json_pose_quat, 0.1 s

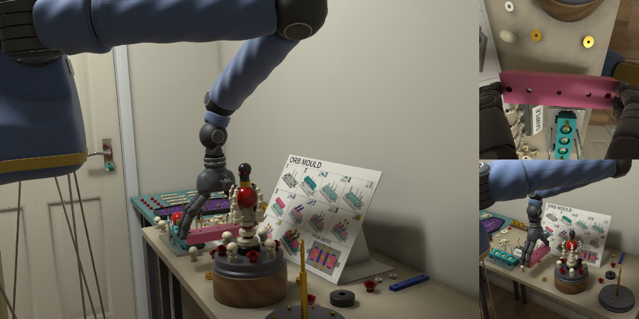R 502 -140 101, 0 1 -100, -100 -2 0, 152, tips 0 -107 167, 15 107 168, -15 106 168. Base. Camera 50 -1443 505, 37 92 -15, 92 -38 -5
{"arm": {"position": [0.502, -0.140, 0.101], "rotation": [0.002, -0.714, 0.700, 0.002], "gripper": 0.152, "thumb": [0.000, -0.107, 0.167], "index": [0.015, 0.107, 0.168], "middle": [-0.015, 0.106, 0.168]}, "base": [0.000, 0.000, 0.000]}

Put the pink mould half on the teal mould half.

{"arm": {"position": [0.489, -0.096, 0.124], "rotation": [0.002, -0.789, 0.614, 0.003], "thumb": [0.000, -0.070, 0.181], "index": [0.015, 0.077, 0.179], "middle": [-0.015, 0.078, 0.179]}}
